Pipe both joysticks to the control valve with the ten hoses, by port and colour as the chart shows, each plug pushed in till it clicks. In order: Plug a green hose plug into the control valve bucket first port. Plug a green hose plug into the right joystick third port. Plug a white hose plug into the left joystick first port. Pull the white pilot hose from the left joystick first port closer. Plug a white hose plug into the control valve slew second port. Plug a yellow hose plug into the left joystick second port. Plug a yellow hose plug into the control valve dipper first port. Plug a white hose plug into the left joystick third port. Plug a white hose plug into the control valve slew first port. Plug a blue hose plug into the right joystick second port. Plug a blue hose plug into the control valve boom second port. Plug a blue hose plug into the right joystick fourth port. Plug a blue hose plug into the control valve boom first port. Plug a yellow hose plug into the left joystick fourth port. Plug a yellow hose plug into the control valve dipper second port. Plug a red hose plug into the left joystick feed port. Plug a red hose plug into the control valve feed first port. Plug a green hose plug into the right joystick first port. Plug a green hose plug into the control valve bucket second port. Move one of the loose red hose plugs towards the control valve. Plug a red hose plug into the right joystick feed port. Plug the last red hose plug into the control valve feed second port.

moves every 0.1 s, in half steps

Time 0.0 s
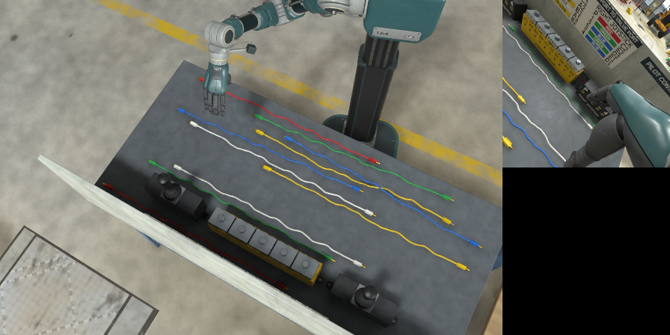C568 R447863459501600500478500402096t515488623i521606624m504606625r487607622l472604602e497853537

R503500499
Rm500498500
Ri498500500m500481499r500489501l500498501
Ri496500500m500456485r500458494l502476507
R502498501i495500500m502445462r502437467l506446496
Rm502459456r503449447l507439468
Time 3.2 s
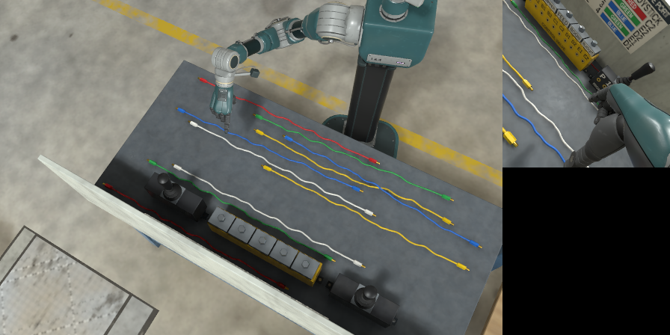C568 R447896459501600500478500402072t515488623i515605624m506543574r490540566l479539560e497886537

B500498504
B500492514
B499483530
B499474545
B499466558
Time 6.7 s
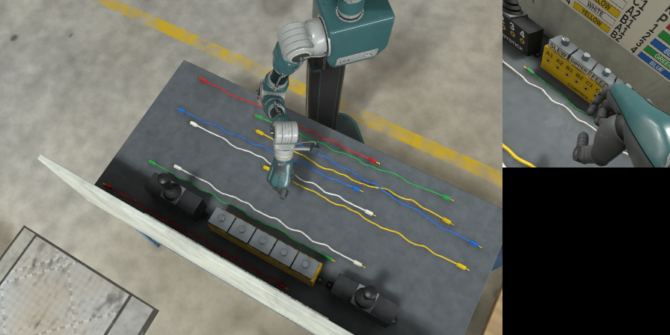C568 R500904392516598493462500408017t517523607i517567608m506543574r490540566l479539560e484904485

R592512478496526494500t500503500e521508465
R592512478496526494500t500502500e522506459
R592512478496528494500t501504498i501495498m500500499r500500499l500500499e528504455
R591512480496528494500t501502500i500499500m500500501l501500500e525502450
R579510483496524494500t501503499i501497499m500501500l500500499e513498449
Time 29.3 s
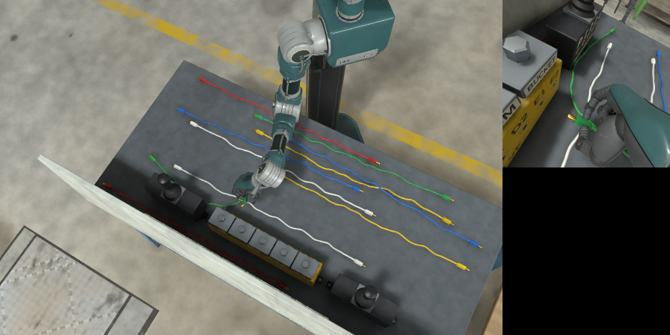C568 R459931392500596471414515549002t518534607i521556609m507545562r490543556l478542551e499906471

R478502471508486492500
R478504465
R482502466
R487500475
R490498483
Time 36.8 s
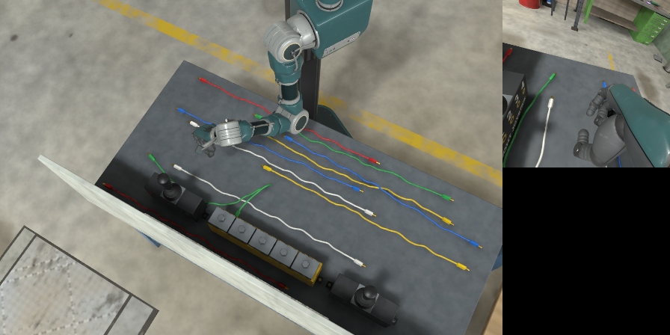C568 R424902430482597482435502576013t517527607i517567608m506544574r490540566l479539559e501904460

R473514508500506500500t500505500i500495500e510492472
R454524511500508500500e507486457
R437532515501510503500i501495500e491488466
R425538518501510503500i501495500
R413540522501510503500t500501500i501495500
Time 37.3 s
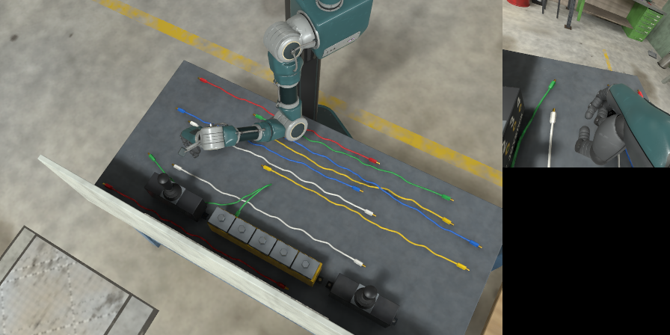C568 R408910432480597484441502581004t517532607i518560608m506544574r490540566l479539559e500902453

R406540523500512500500t500502500
R406538523500512500500t500503500
R406538521501510503500t500504500
R408540522501510503500t500502498i500496498
R411546521499510502500t500500499i499500500e426488506
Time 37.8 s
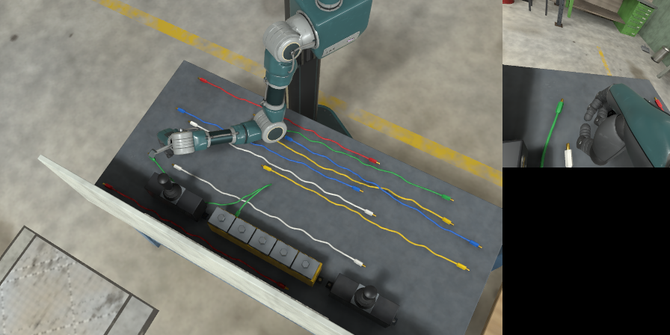C568 R385920437479597486449501586000t518536607i519557608m506544574r490540566l479539559e482900451

R413548520499510502500t500501499i500498499
R425544518501510503500t500501501i500501501
R440538514501510503500i500501500
R459528511501508503500
R473518508501506503500
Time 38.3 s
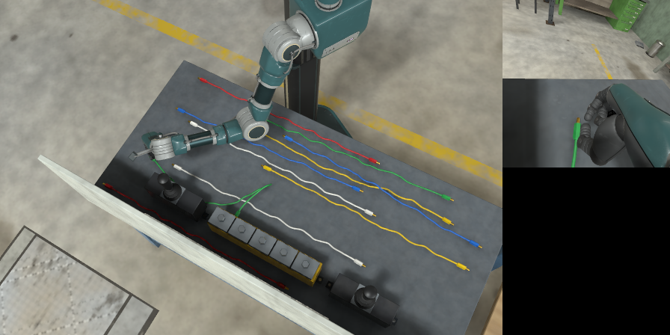C568 R366932441477597489457500590000t518537607i519557608m506544574r490540566l479539559e468896452

R487506505
R497500501500502500500
R502498501
hold
R501502498
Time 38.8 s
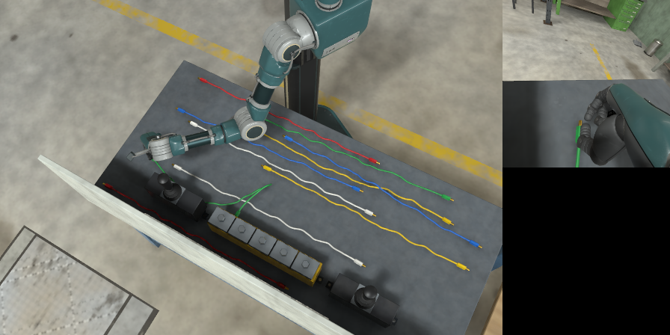C568 R365933441477597489459500591000t518537607i519557608m506544574r490540566l479539559e466895451

R493520482
R485538468499500502500
R490542476
R497532492
R503522503
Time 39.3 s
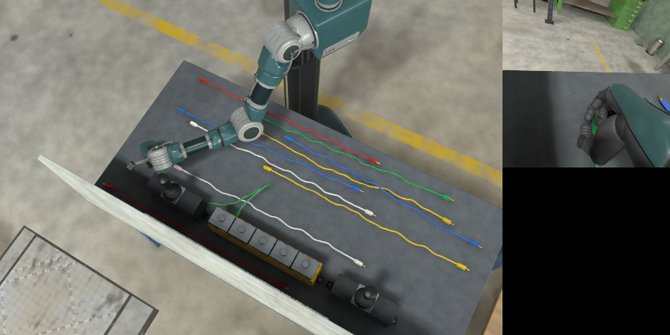C568 R363941437476597489459500591000t518537607i519557608m506544574r490540566l479539559e463893450

R507516509
R511510515
R513502521
R516498524
R518498525
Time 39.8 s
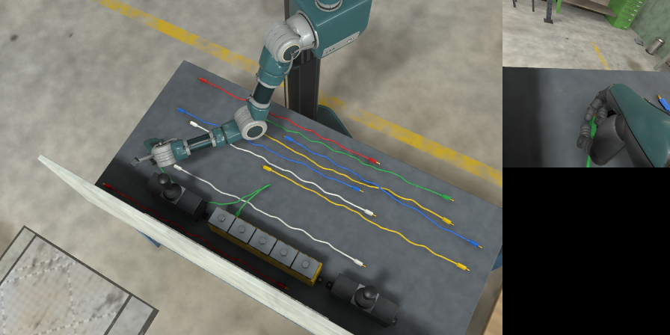C568 R365943441476596489459500591000t518537607i519557608m506544574r490540566l479539559e466896453

R516498524
R516500524
R511500515
hold
hold
hold
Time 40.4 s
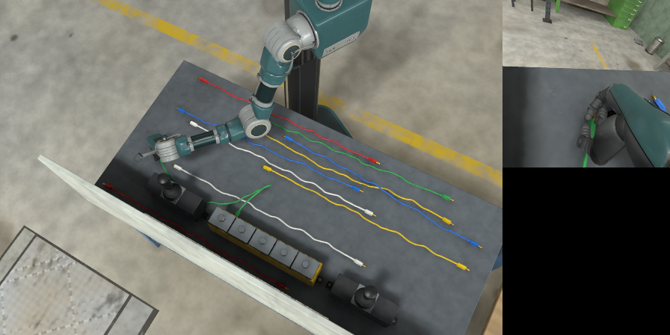C568 R368943445476596489459500591000t518537607i519557608m506544574r490540566l479539559e469898455

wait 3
R503498499
hold
R502498501
hold
R501490503500504500500t500494500i499506500
R504474502500512500500t500490500i499509500
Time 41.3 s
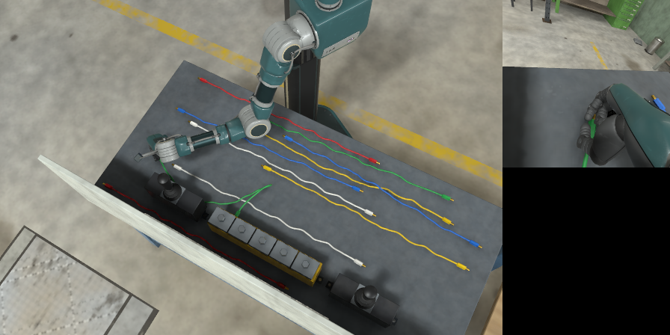C568 R368943445476597489459500591000t518536607i519558608m506544574r490540566l479539559e469898454

R505456504498522499500i499508500
R509438510500530500500
R515428521500534500500
R524426532500534500500
R532434548501534498500
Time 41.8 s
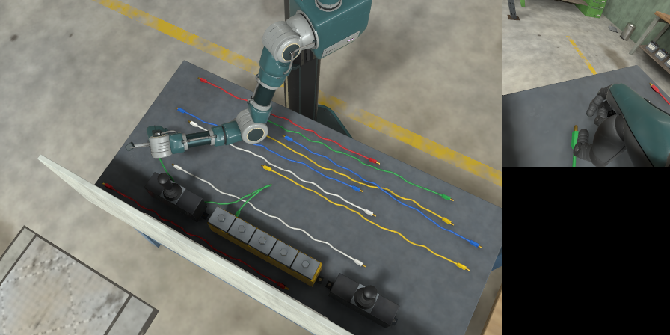C568 R370927449474596495484500599013t518527607i518566608m506544574r490540566l479539559e467894448

R541450563501534498500
R546466571500534500500
R547478574500534500500e513498484
R544484571501532498500e514486461
R540488560501526498500e510486467
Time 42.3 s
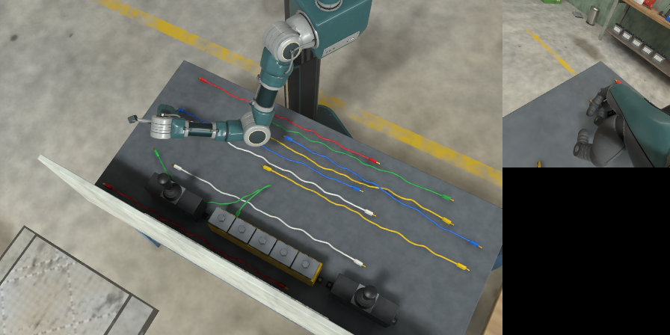C568 R381918467474597503515501599013t518527607i518566608m506544574r490540566l479539559e471894444

R528490542501518498500e502494486
R513496521e496498498
hold
hold
R502498501
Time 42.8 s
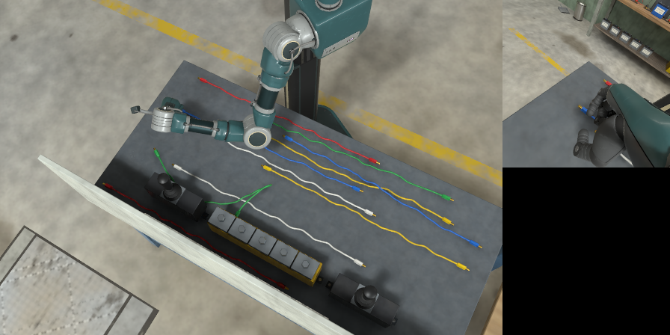C568 R384917472475597505522500597013t518527607i518566608m506544574r490540566l479539559e471893442

B497499504
B488495518
B475489536
B464483552
B458479560
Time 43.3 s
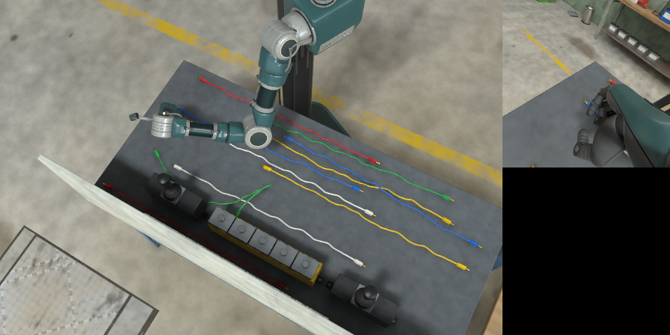C568 R381916465475597503513500599013t518527607i518566608m506544574r490540566l479539559e470893443

B458479561
B463481555
B472486542
B485493524
hold
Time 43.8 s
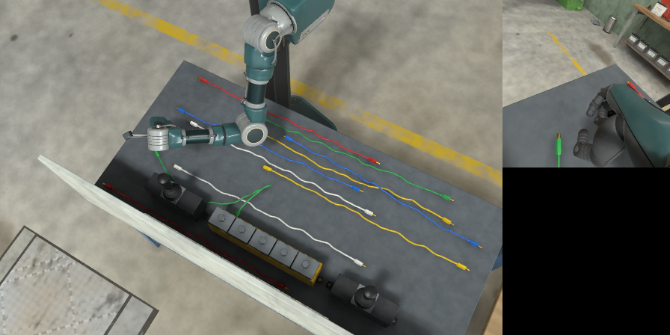C568 R375917451475597499496500600013t518527607i518566608m506544574r490540566l479539559e467893445

hold
hold
hold
hold
hold
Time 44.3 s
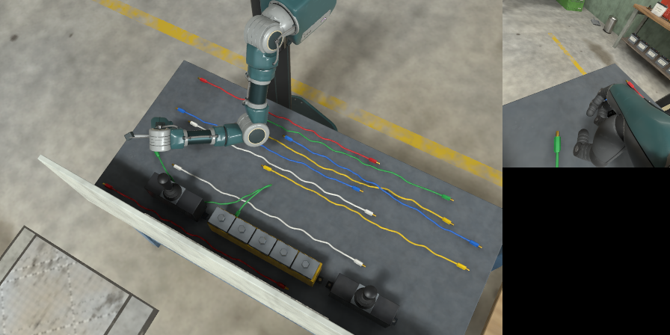C568 R376917451475597499496500600013t518527607i518566608m506544574r490540566l479539559e468893445

hold
hold
R502508496500510500500
R500518489500520500500e488478471
R499522487500528500500e484466456
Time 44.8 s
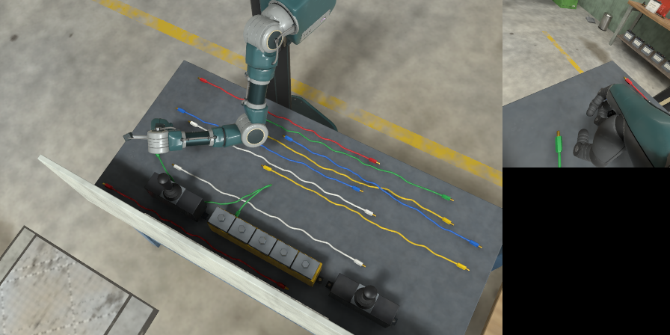C568 R376918450475597501503500600013t518527607i518566608m506544574r490540566l479539559e467891442

R499522487500534500500e475464461
R499520487500536500500
R499520487500538500500
R498522488500538500500
R498522488500536500500
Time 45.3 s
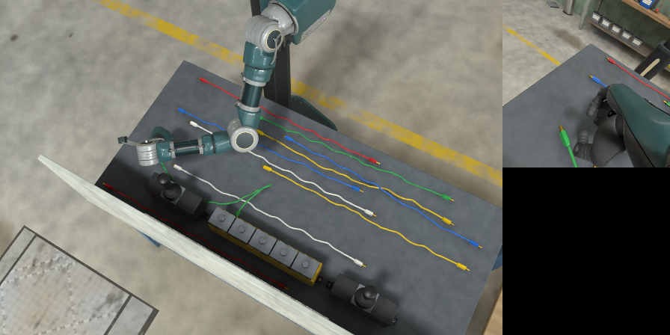C568 R375924446476597509535500594013t518527607i518566608m506544574r490540566l479539559e459883435

R498520488498536499500
R500520489497536501500
R500522489499536502500
R500522489500536500500
R498522490498536499500
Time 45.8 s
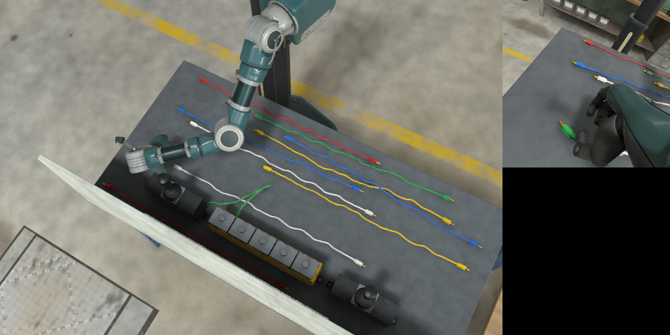C568 R375931443480596517564500577013t518527607i518566608m506544574r490540566l479539559e448876433

R499522493498536499500
R500522496500532500500
R502520496500524500500
R503512499498514499500
hold
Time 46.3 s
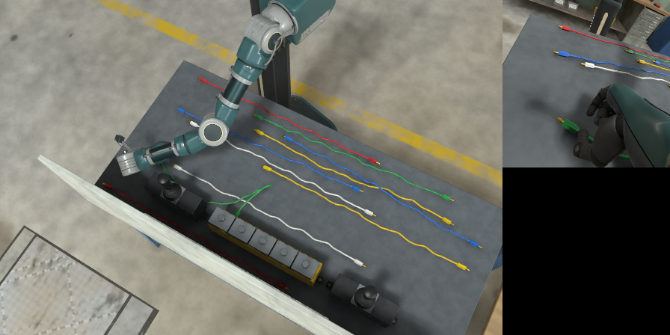C568 R374936442485597521581500558013t518527607i518566608m506544574r490540566l479539559e438871436

hold
hold
R504500502
R504494502500494500500t499497500i499504500
R505484504500484500500
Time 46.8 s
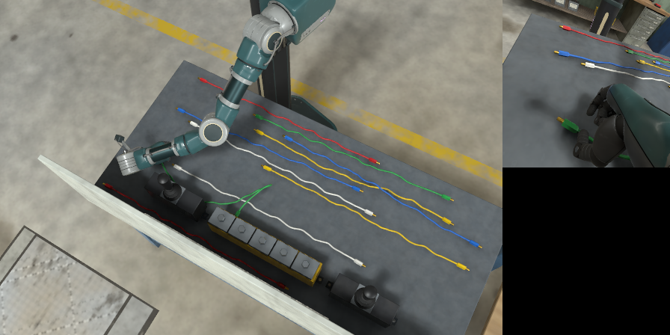C568 R374936442485597520580500560015t517526607i517568608m506544574r490540566l479539559e439871435

R507476505502476501500
R508474508502468501500
R508476508500464500500
R507476509500462500500
R509476510500462500500
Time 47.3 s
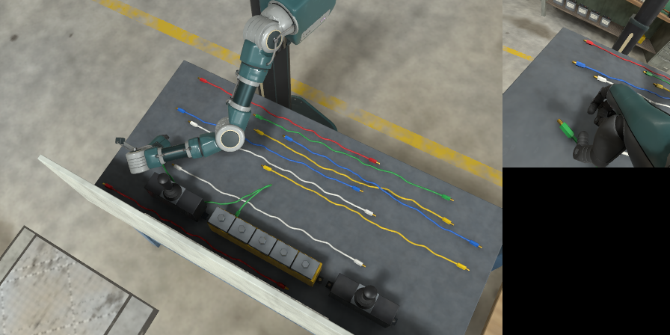C568 R375930443480597515560500580018t517524607i517570608m506544574r490540566l479539559e450877433

R511478511502464501500e547520496
R512478514501464503500e548518494
R512480514500464500500e546520500
R512480514500462500500e544524508
R512482514502462501500
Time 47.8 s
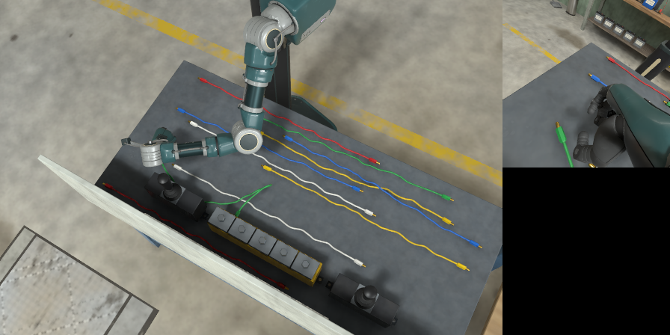C568 R378924446475597507526500597018t517524607i517570608m506544574r490540566l479539559e464883433

R513482514502464501500
R515482517500464500500
R515484517500462500500
R515484517502462501500
R514486519502464501500
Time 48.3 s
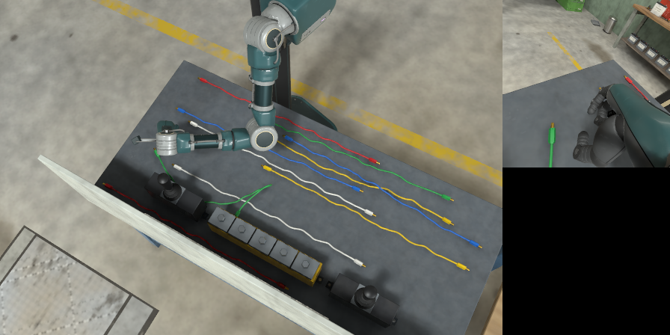C568 R381919449474597499492499600018t517524607i517570608m506544574r490540566l479539559e476890439

R514486519499464502500
R514486519500464500500
R514486519500462500500
R514488519500462500500
R516488520500464500500
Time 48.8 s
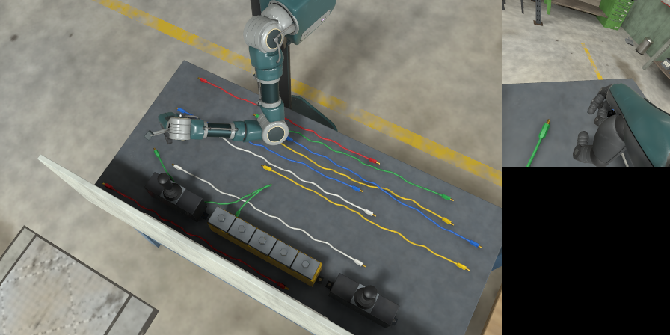C568 R385916453476597490459500591018t517524607i517570608m506544574r490540566l479539559e485896447

R516488520500464500500e522520542
R515490517500462500500
R514490519500462500500
R515490517499464502500
R515488517499464502500
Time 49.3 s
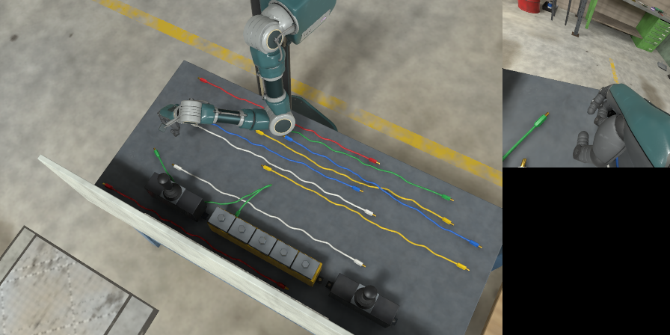C568 R389913457481597482431499572018t517524607i517570608m506544574r490540566l479539559e490900458

R516488518500462500500
R516488518500462500500
R516490518500464500500
R517490516500464500500e499516558
R517488516500462500500e499512549
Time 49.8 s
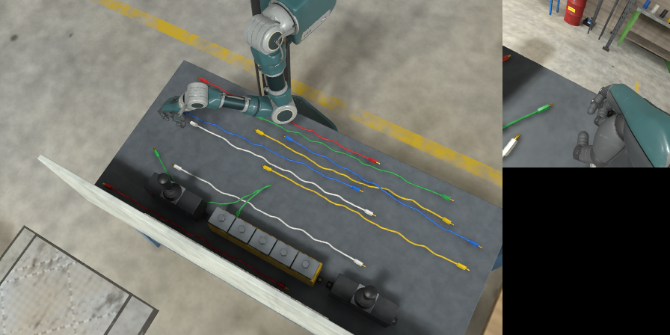C568 R393911462488597478410499544018t517524607i517570608m506544574r490540566l479539559e493904472

R517488516500462500500e501506529
R517488516500462500500e502500512
R518490514500462500500e500500506
R519490512500464500500e498500506
R519490510500464500500e494502504
